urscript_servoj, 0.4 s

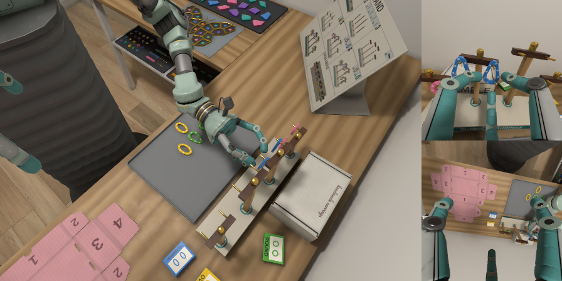R joints 106 10 -84 91 -116 122 132, 452 23 436, 0 0 -100, 0 100 0, 142, tips 0 -82 147, 71 41 147, -71 41 147. L joints -4 36 -16 101 118 38 28, 544 404 148, 97 23 -10, 24 -73 64, 39, tips 0 28 146, 24 -14 147, -24 -14 146. Torso joints 495. Base. Camera 742 191 690, -46 23 -86, 50 87 -3
servoj([1.8545, 0.1674, -1.4606, 1.5957, -2.0187, 2.1268, 2.3027]) # right
rq_move(0) # right
set_thumb([0.000, -0.082, 0.147]) # right
set_index([0.071, 0.041, 0.147]) # right
set_middle([-0.071, 0.041, 0.147]) # right
servoj([-0.0749, 0.6263, -0.2738, 1.7710, 2.0571, 0.6656, 0.4923]) # left
rq_move(184) # left
set_thumb([0.000, 0.028, 0.146]) # left
set_index([0.024, -0.014, 0.147]) # left
set_middle([-0.024, -0.014, 0.146]) # left
set_torso([0.495])
set_base([0.000, 0.000, 0.0000])

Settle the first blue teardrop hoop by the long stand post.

servoj([1.8545, 0.1675, -1.4612, 1.5942, -2.0186, 2.1265, 2.3011]) # right
servoj([-0.0568, 0.6375, -0.2895, 1.7635, 2.0833, 0.6762, 0.4702]) # left
set_base([0.000, 0.000, -0.0001])
